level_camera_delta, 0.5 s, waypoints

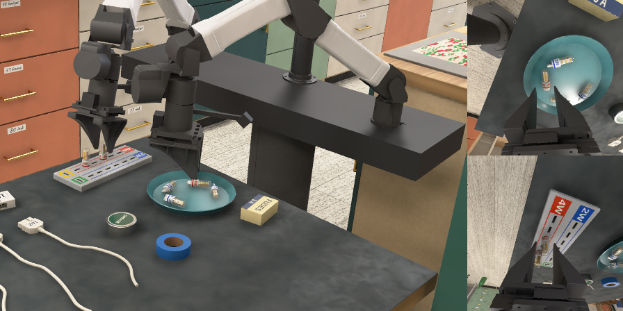R -225 654 1444, -12 96 -27, 91 0 -41, 32. L -28 658 1363, -4 100 -1, -7 -2 -100, 34. Camera 697, 3 41 91, 100 -8 0

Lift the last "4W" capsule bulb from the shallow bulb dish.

R502473505504500499500 L501523496501499503500
